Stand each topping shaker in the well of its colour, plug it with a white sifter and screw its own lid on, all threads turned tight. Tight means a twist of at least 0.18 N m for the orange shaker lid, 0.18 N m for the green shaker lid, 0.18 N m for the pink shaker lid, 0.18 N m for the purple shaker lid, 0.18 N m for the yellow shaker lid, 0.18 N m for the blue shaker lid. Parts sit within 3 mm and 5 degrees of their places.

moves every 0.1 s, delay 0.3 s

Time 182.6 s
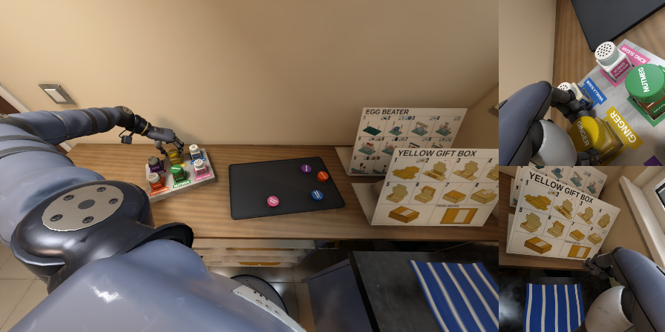C550 R626562248500600500555500584096t515488623i521606624m504606625r487607622l472604602e611533150 L415630381500600500402501479038t515480624i523427625m505427625r490457556l478458551e386546309 E534550

L500500499500498500500t497472492m500512496
hold
hold
hold
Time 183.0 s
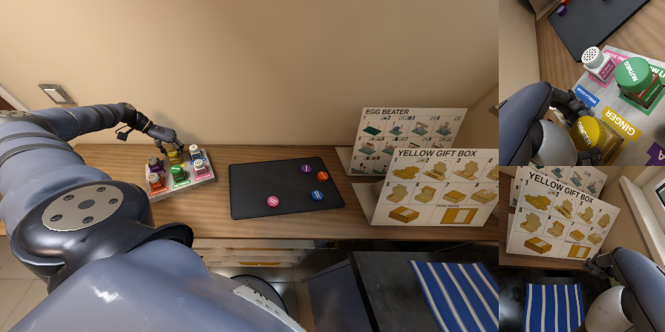C550 R626562248500600500555500584096t515488623i521606624m504606625r487607622l472604602e611533149 L414630381501600500400501496037t518480624i524427625m505428625r490457556l478458551e389549314 E534550

hold
L500499499500501500500t497478495i499512498m500509498
Lt499493499i500504499m500503499
Lt500501500i500499500m500499500
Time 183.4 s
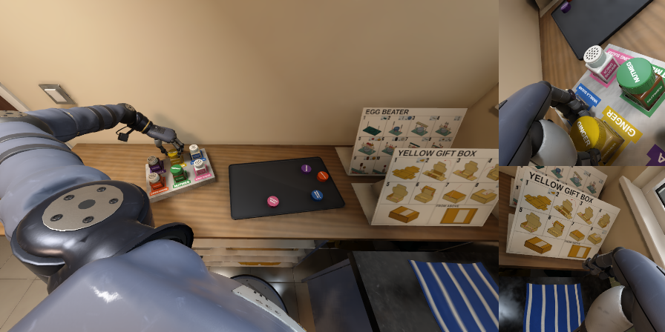C550 R626562248500600500555500584096t515488623i521606624m504606625r487607622l472604602e611533150 L415630382501600501400501493037t517480624i524427625m506428625r490457556l478458551e388548313 E534550

Lt500502500i500498500m500498500
Lt500503500i500497500m500497500
Lt500504500i500496500m500496500
Lt499506500i500494500m500493500r500502504l500501501
Lm501495500r500501504l501502505
Lt499502500r500502507l500501504
